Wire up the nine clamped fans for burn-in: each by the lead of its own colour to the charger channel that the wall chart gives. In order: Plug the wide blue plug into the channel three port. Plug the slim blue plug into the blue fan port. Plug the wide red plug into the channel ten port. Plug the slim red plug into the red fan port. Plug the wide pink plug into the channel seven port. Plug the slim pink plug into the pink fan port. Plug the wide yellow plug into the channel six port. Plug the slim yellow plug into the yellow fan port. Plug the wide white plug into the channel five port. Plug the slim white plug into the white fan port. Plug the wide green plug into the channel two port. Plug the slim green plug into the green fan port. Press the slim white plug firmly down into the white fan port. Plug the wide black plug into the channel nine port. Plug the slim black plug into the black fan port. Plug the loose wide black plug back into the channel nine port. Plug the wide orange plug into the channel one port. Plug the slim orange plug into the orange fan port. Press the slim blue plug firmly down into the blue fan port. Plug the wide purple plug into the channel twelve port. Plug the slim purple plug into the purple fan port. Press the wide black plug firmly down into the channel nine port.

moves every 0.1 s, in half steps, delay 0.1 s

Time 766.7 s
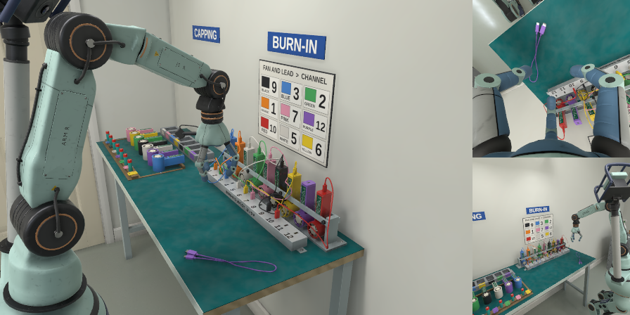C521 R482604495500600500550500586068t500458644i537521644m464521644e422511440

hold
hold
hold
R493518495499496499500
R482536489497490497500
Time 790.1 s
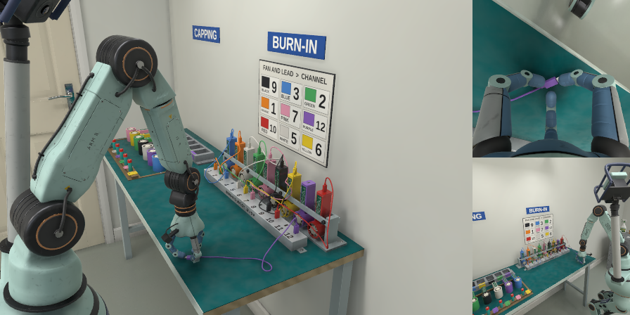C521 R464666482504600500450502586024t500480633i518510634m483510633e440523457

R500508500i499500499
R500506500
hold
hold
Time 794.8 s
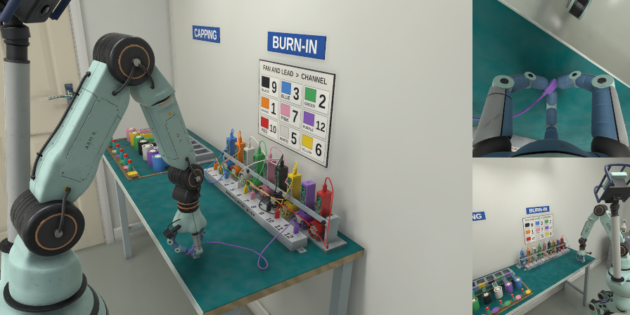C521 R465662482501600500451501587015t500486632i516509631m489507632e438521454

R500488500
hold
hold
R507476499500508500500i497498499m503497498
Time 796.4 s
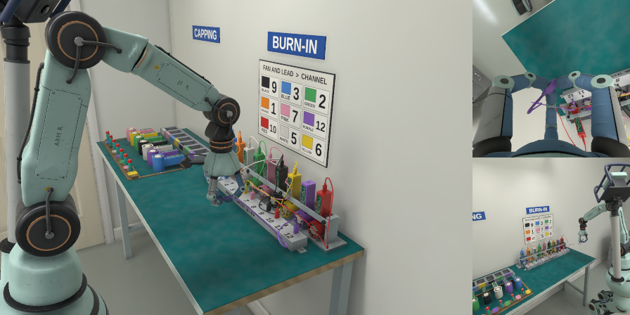C521 R489615472500600501548500588014t500486632i515509631m489506632e422510436

Rt500503499i497498498m503497498
hold
hold
Rt500503498
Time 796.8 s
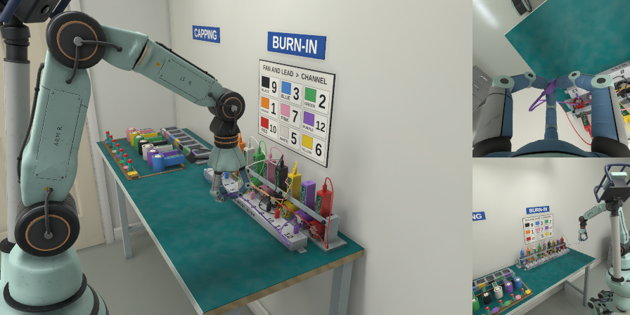C521 R492612470500600500552500586014t500485632i515509631m488507632e422511436

hold
B503502500
B512508500
B524516499
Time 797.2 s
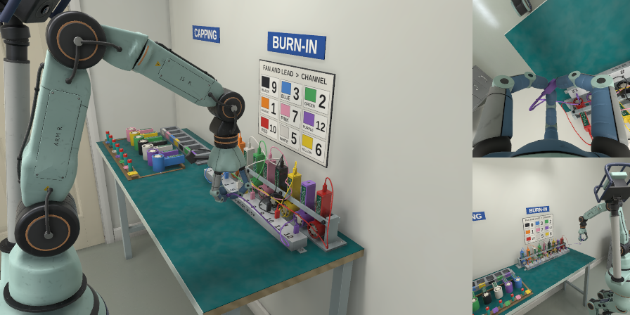C521 R492612471500600500552500586015t500485632i515509631m488507632e422511436

R504502507 B535523498
B542528498
B543528499
B538525499
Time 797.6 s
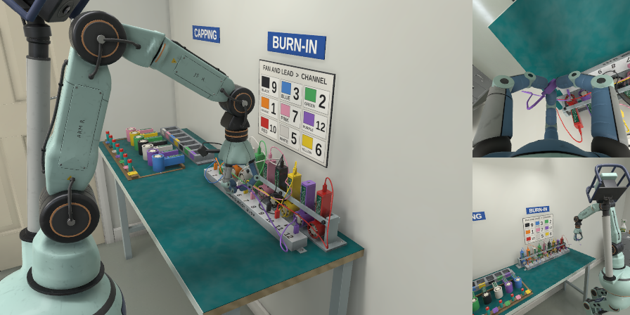C521 R500613485500600500552500585015t500485632i515509631m488507632e430511451

B527518499
B514510500
hold
hold
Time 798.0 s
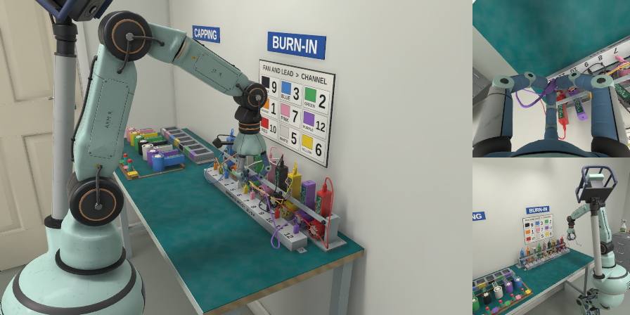C521 R507613499500600500552500585015t500485632i515509631m488507632e437511464

hold
hold
hold
hold
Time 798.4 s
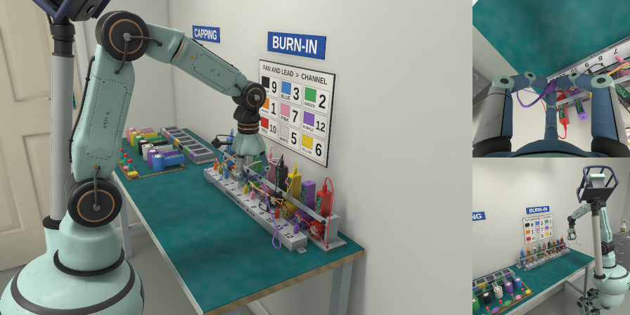C521 R506613498500600500552500585015t500485632i515509631m488506632e436511464

hold
hold
hold
R504500502m502496498
R520498506497500497500
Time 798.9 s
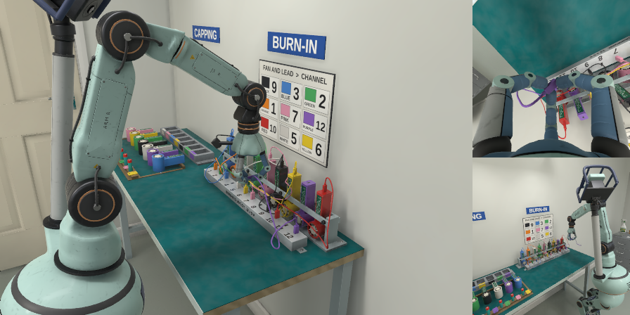C521 R506613498500600500552500585015t500485632i515509631m488506632e437511464

R540498517496502493500
R564500534491502487500
R583500546485502478500
R599500558481504471500t500504498i497497497m503497497
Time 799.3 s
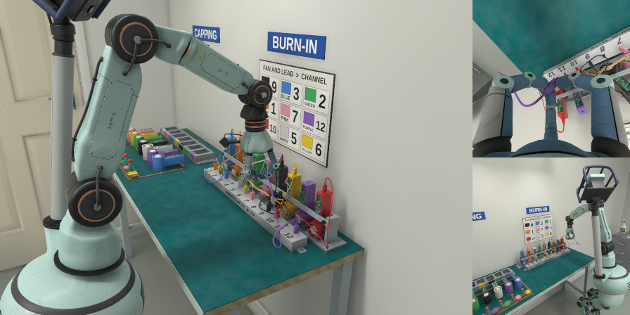C521 R515612502505600496553501585015t500485632i515508631m488506632e442513467

R609502565479506465500m504496497
R612508568480504467500t500505497i496496496m505496496
R609514565483504470500i495496496
R593528553490502480500
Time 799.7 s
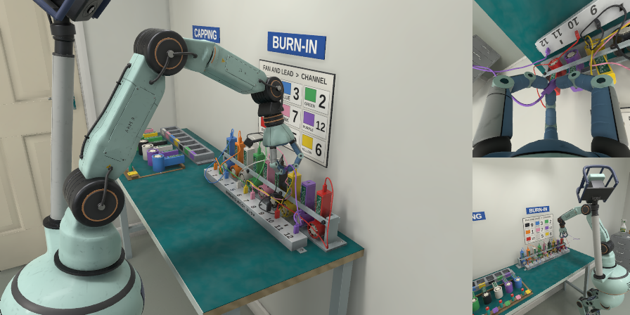C521 R538613514526595481556501583014t500485632i515508631m488506632e456522479

R570540541495500488500
R544544525
R523542514
R510524505i496498498m507497497
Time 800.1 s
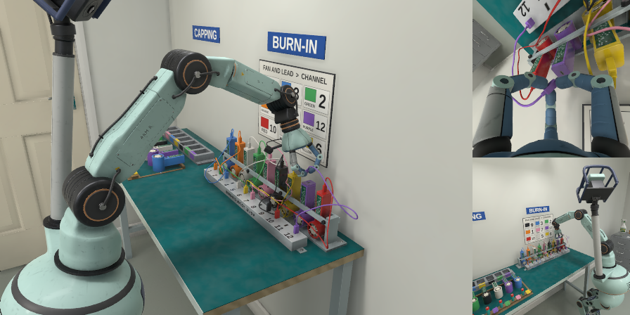C521 R554620523534591475557501582014t500485632i515508631m488506632e467535490

Rt500504498m505498497
hold
Ri496498498m505497497
R501500501t500504498
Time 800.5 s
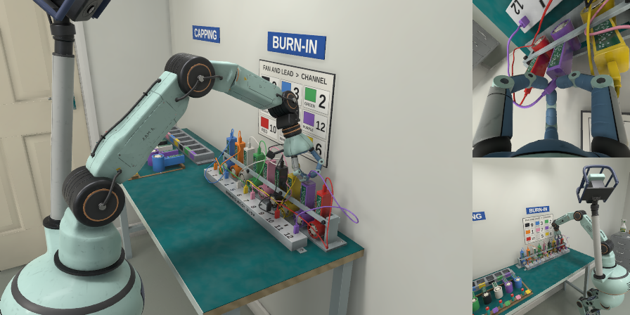C521 R555623524535591476557500582014t500486632i515508631m489507632e468536490

hold
hold
hold
hold
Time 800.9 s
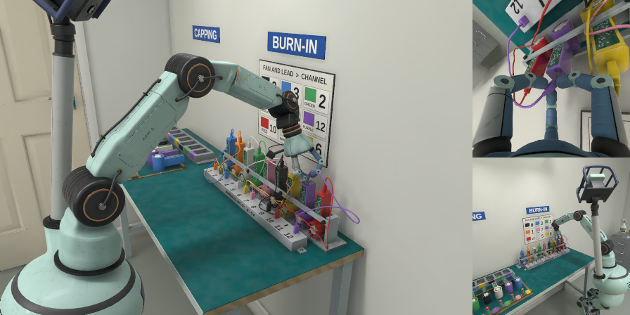C521 R555623524535591476557500582014t500486632i515509632m489507632e468536490

hold
hold
hold
R504504496497498503500
R509508495496498504500
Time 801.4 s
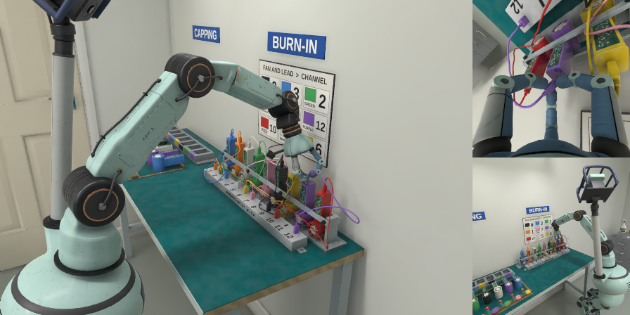C521 R555623524535591476557500582014t500486632i515509632m489507632e468536490

R507510496497498503500
R506508497
R502506496498500504500
R499504499495500510500i497498498
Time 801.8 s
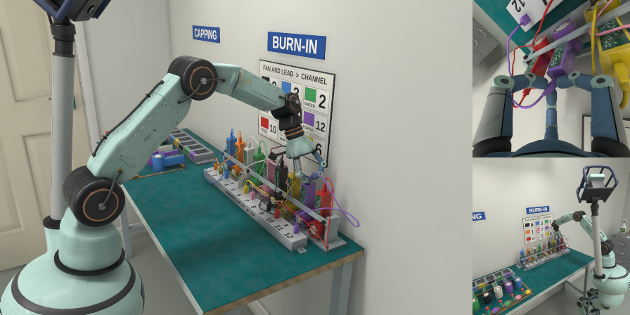C521 R557625523533591474555503583014t500486632i515508632m489507632e470538491

R500504500496500517500t500504498i496498498
R501502504498498521500i496497497m506496496
R500500508502498523500t500505497i495497497
R498500510505500523500
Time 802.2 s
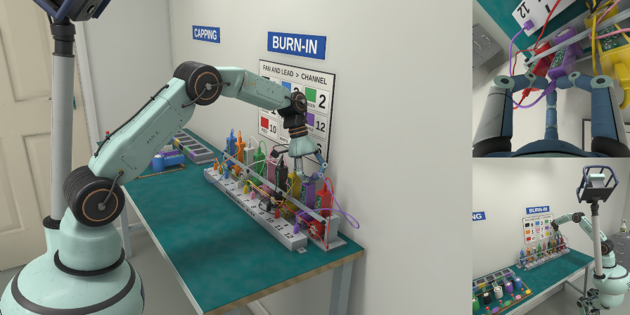C521 R557625523525593473555509583014t500486632i514509631m489507632e474542492

R498500507508500520500
R498498507512500516500t500505498i497498498
R498498507512500510500t500504498m504496497
R498498507512500508500i498499499m503496498
